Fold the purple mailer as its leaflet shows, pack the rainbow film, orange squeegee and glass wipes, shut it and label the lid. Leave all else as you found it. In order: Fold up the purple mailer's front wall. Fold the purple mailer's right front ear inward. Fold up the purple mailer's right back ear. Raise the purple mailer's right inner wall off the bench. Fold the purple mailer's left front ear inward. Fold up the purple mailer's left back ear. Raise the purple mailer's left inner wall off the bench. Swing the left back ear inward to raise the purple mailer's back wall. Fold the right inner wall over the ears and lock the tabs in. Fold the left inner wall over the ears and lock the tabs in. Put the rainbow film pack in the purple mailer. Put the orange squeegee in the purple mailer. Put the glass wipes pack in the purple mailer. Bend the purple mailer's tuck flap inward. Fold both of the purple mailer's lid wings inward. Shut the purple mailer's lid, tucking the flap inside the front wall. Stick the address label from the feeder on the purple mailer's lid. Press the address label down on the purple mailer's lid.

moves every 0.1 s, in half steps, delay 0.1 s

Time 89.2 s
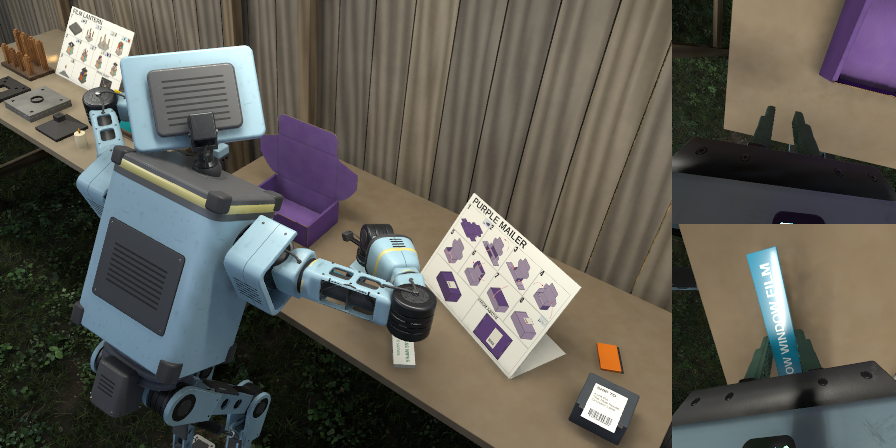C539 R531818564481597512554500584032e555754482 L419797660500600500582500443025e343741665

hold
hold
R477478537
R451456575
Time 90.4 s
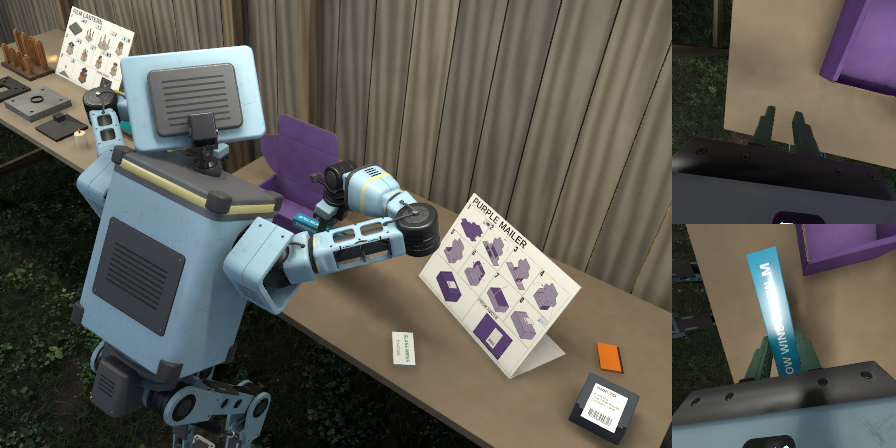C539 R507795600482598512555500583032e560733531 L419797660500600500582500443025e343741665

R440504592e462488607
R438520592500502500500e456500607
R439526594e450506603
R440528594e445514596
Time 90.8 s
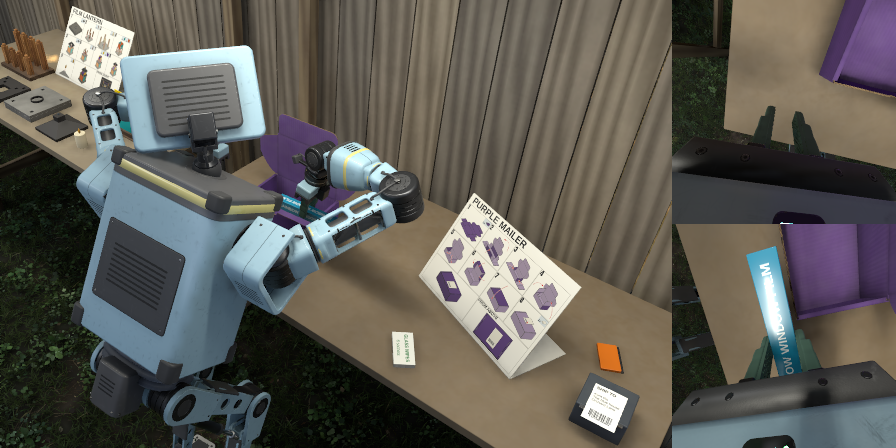C539 R493795620481598512556501583032e551730555 L419797660500600500582500443025e343741665

R440528594e441518589
R443532588503502501500e437526584
R454540576e444526567
R468554561
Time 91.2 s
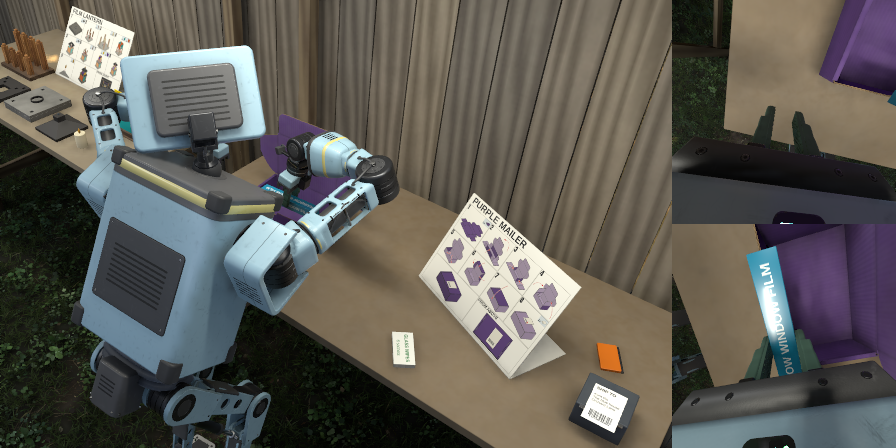C539 R480802640481598512556501583032e538734576 L419797660500600500582500443025e343741665

R485568539
R500578519
R507580508
R505574503e496536508
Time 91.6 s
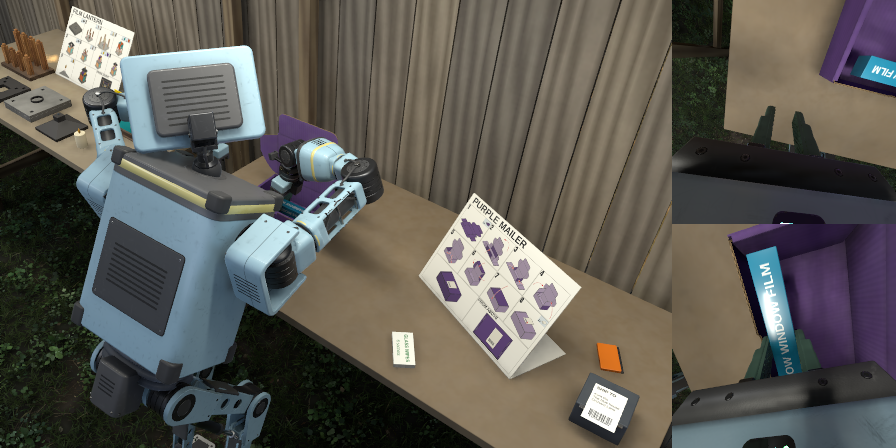C539 R475816650481597512556501583032e531743584 L419797660500600500582500443025e343741665

R503560501
R502544499
R502528499
R502514499
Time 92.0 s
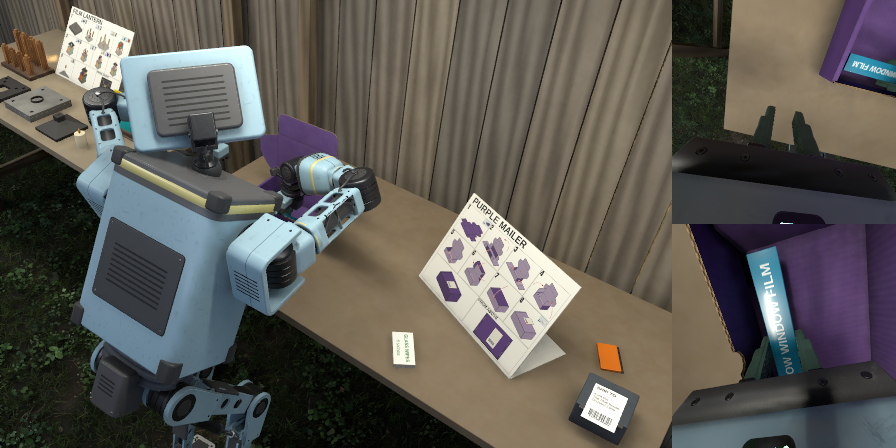C539 R476829650481597512556500583032e530750586 L419797660500600500582500443025e343741665

hold
hold
R500502500500500500510
R500502500500500500507
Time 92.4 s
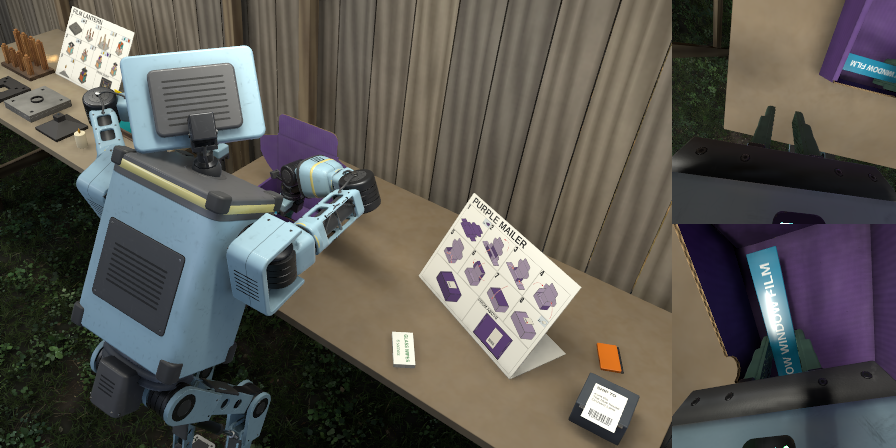C539 R476831650481597513556500583032e530751586 L419797660500600500582500443025e343741665

hold
hold
R500486500
R500462500
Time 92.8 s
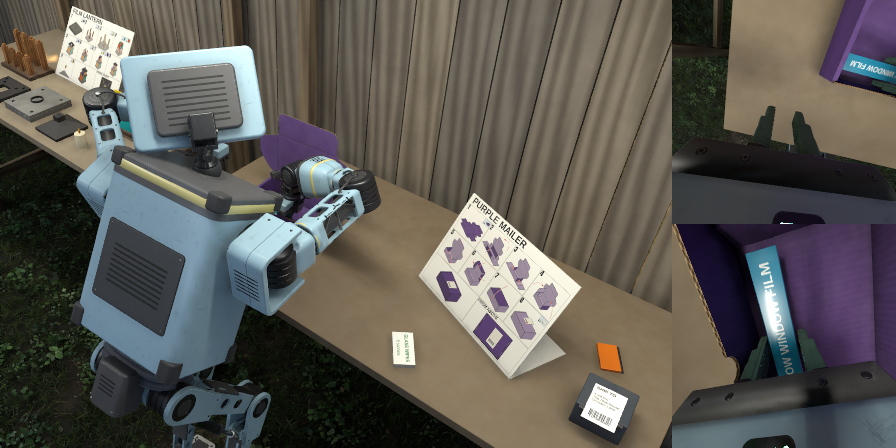C539 R476831650481597513556500583039e530751586 L419797660500600500582500443025e343741665

R500438500e503460495
R500424500
R500420500
R500424500
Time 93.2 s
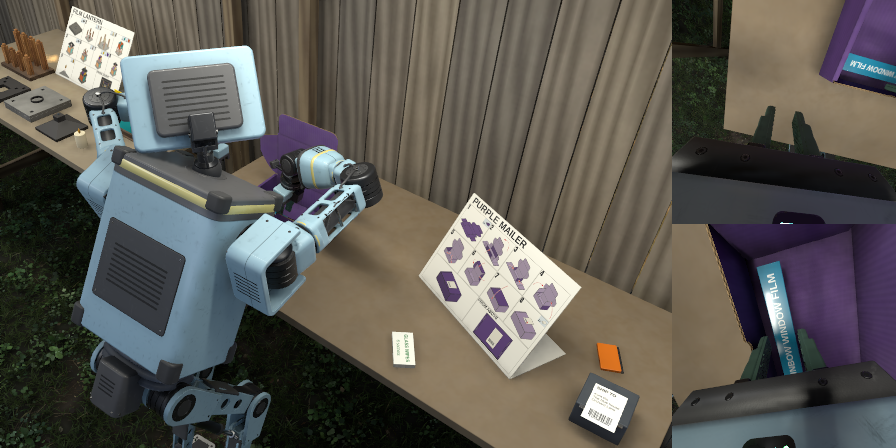C539 R476819650481597513556500583039e531744584 L419797660500600500582500443025e343741665

R500438500500500500540
R500460500498500501540
R500480500498500501539e499484496
R500492500
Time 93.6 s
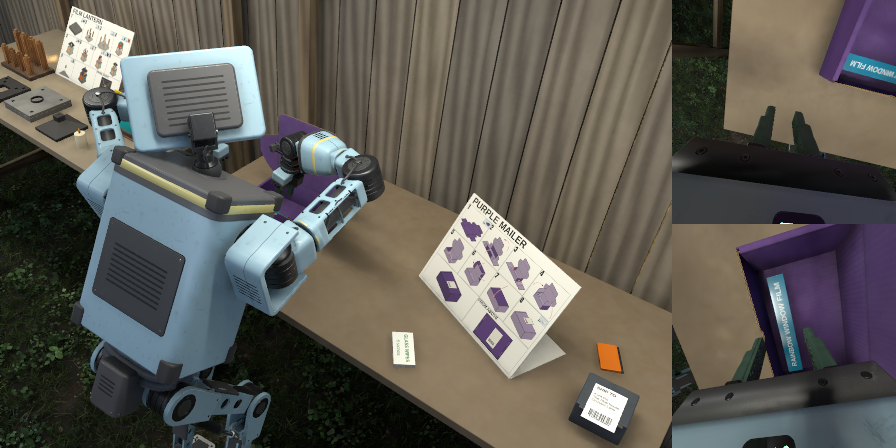C539 R476806650481597513556500583061e532738583 L419797660500600500582500443025e343741665

hold
hold
hold
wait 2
B500498500
